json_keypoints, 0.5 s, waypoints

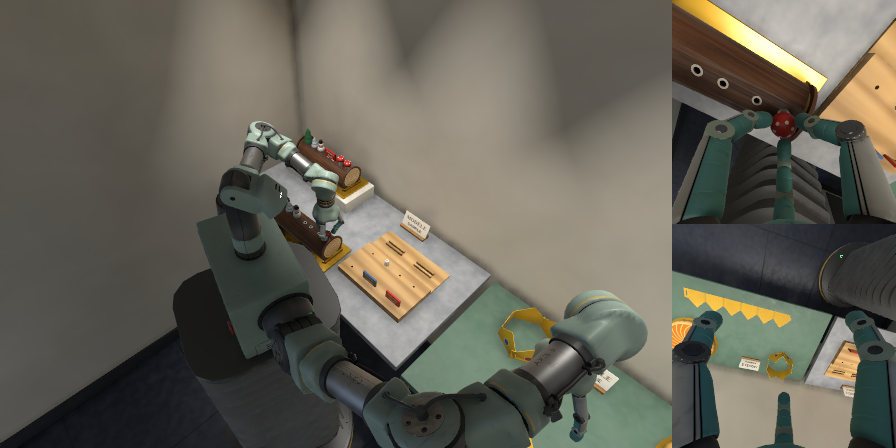R 387 -505 467, 0 0 -100, 0 100 0, 142, tips 0 -82 147, 71 41 147, -71 41 147. L 342 289 129, 0 0 -100, 98 -21 0, 31, tips 0 23 145, 21 -12 146, -20 -11 146. Base. Camera -54 -579 1193, 30 61 -73, 89 -45 -1
{"right": {"points": [387.2, -505.6, 587.4, 386.9, -586.5, 467.3, 387.2, -424.4, 467.5], "thumb": [0.0, -81.8, 146.7], "index": [70.7, 40.8, 146.7], "middle": [-70.7, 40.8, 146.7]}, "left": {"points": [341.6, 288.2, 248.7, 366.7, 283.2, 128.8, 317.2, 293.9, 128.7], "thumb": [0.0, 22.7, 145.4], "index": [21.2, -11.6, 145.8], "middle": [-20.2, -11.4, 145.5]}, "base": [0.0, 0.0, 0.000]}

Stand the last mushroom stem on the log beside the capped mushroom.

{"right": {"points": [386.8, -505.2, 587.5, 386.6, -586.2, 467.5, 386.8, -424.1, 467.6]}, "left": {"points": [384.5, 245.7, 281.6, 400.6, 242.4, 161.5, 367.2, 249.9, 161.7], "thumb": [0.0, 15.4, 144.1], "index": [9.9, -5.5, 142.6], "middle": [-10.4, -5.4, 142.4]}, "base": [-0.1, 0.0, 0.000]}
